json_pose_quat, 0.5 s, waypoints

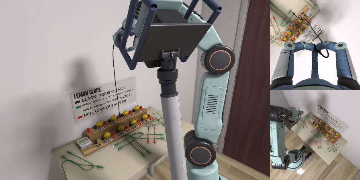R 311 127 635, 56 22 -80, 74 29 60, 8, tips 0 -11 132, 11 5 132, -11 6 132. Base. Camera -300 563 697, 72 -60 -34, -65 -76 -4
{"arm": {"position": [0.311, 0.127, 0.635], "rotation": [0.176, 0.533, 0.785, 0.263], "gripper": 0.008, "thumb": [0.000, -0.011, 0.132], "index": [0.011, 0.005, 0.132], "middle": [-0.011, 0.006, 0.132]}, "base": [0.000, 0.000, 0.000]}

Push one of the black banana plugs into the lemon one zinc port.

{"arm": {"gripper": 0.000, "index": [-0.005, 0.003, 0.120], "middle": [0.005, 0.003, 0.120]}}
